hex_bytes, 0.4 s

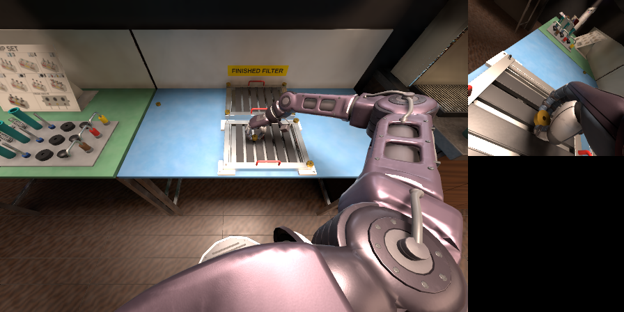R 89 501 436, 0 100 0, -98 0 17, 19, tips 12 24 104, 20 55 105, 6 56 105, -8 36 47, -18 35 43. Base. Head -20 56. Camera 574, 0 83 56, 100 0 0

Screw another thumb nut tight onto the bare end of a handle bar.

8028047FF800800800F338008008008008008008008008008008008008008008007D2A0D7FC800800
